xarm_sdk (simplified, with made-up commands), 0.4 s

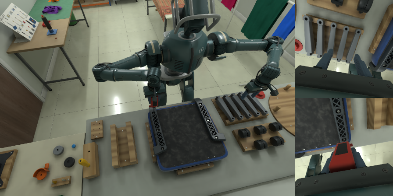R 293 -255 254, 1 -1 -100, 4 -100 1, 42. L 364 326 222, 0 0 -100, 1 -100 0, 60. Base. Camera 766 -365 968, -57 8 -82, 19 98 -3
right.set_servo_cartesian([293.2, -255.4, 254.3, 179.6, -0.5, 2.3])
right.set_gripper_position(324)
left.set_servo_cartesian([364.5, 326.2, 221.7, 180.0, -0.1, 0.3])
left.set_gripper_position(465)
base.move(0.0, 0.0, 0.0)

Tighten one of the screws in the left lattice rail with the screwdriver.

right.set_servo_cartesian([293.6, -253.9, 272.9, 179.8, -0.4, 6.7])
right.set_gripper_position(247)
left.set_servo_cartesian([364.8, 325.9, 222.0, 180.0, -0.1, 0.3])
